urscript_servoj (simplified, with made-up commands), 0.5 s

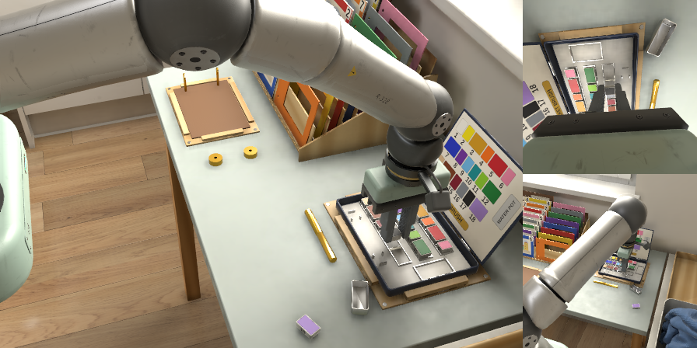R joints 30 64 34 78 -41 50 -75, 649 -104 39, 0 0 -100, -100 0 0, 18. Torso joints 541. Base. Camera 265 -644 726, 23 71 -67, 95 -30 0
servoj([0.5204, 1.1129, 0.5899, 1.3660, -0.7089, 0.8792, -1.3048])
rq_move(212)
set_torso([0.541])
set_base([0.000, 0.000, 0.0000])

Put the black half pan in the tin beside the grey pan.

servoj([0.5189, 1.1258, 0.5833, 1.3626, -0.7136, 0.8683, -1.3047])
rq_move(217)
